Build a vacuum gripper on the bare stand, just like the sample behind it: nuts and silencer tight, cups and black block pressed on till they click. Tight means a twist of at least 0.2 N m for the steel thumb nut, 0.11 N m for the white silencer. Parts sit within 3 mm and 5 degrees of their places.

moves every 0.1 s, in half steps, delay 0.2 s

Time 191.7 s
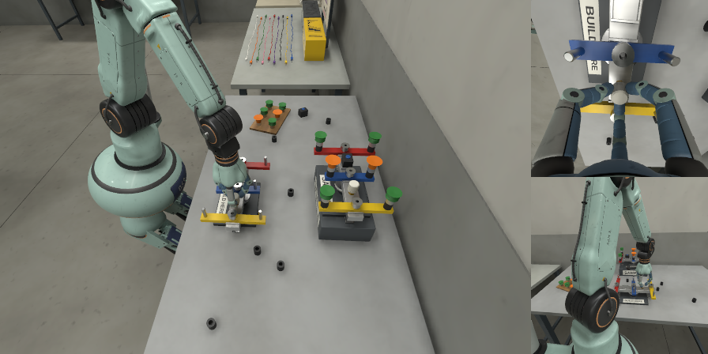C546 R471655377500600500574500433021t500482646i516509646m484509646e426527414

R500500500500614500500
R500500500501614498500
R501502498501614498500
R500502500500614500500
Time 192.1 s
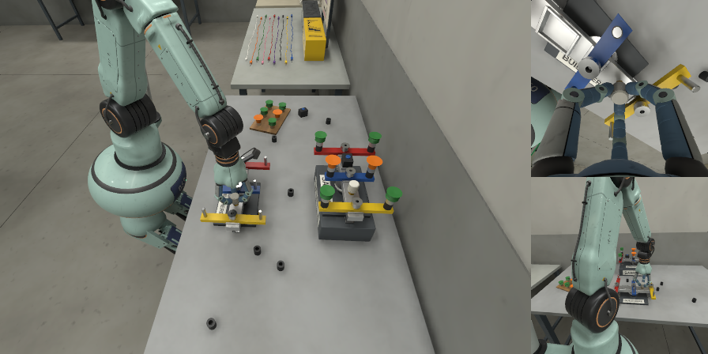C546 R471655377500600500496500400021t500482646i516509646m484509646e426527413

R500500500500616500500
R501500498500614500500
R501502498500614500500
R501502498500614500500
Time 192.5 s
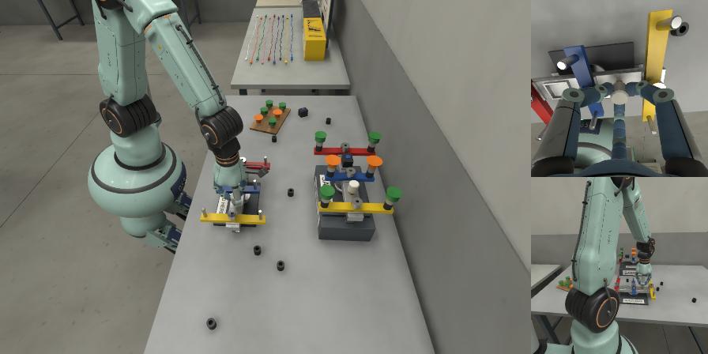C546 R472655377500600500421500439021t500482646i516509646m484509646e426527413

R500500500501614498500
R500500500501606498500t500506498i492496496m508495496
R501502498500570500500t500502499i497499499m503498499
R501502498500530500500t500499500i501501500m499500500
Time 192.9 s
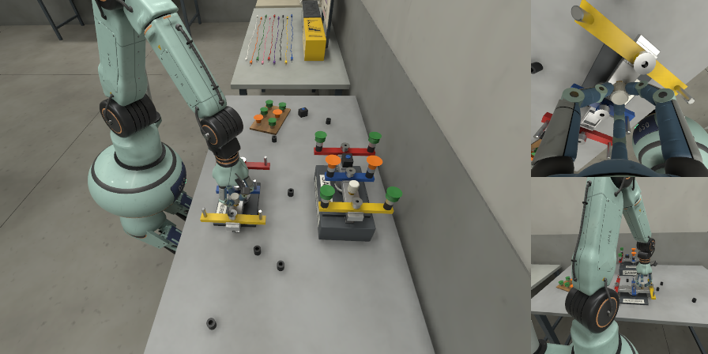C546 R471655377500600500401500510021t500482646i516509646m484509646e426527413

Rt500497500i503501500m498501500
Ri502501500
R500500500m499500500
hold
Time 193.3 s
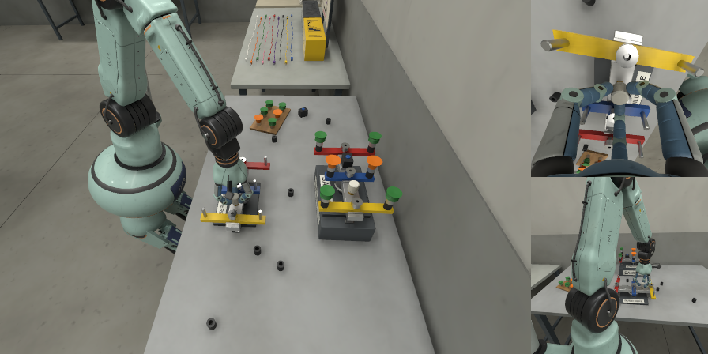C546 R472655377500600500409500542024t500480646i517510646m482510647e426527413

R500500500500492500500
R500500500499452502500
R500500500499408502500t500499500
R499500502500388500500
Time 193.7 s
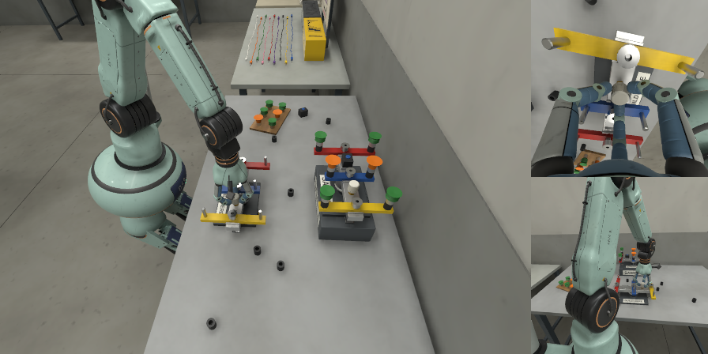C546 R472655377500600500406500535027t500479646i519510646m481511646e426527413

R499500502500386500500
R499500502500384500500
R499500502500386500500i501501500m500501500
R500500500500386500500
